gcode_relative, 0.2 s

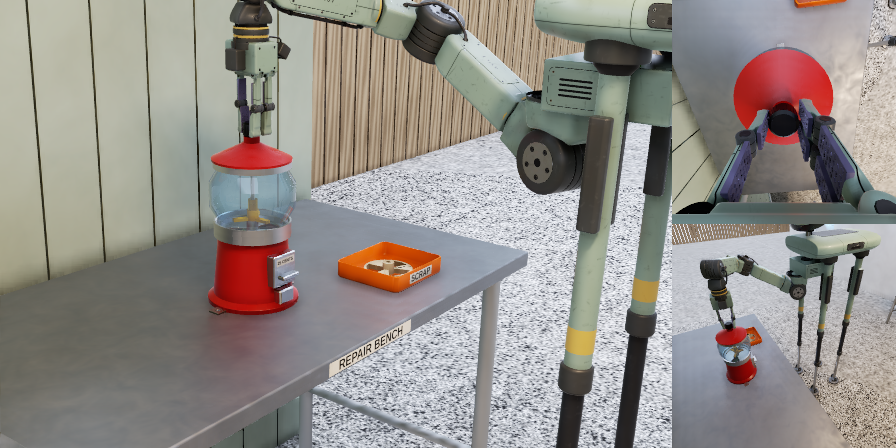R 717 229 335, 0 0 -100, -99 11 0, 33. Base. Camera -368 1381 645, 58 -75 -30, -79 -62 2

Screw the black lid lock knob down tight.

G91 G1 X0.2 Y-0.8 Z0.4 A0.1 B-0.2 C-1.5 S41.7
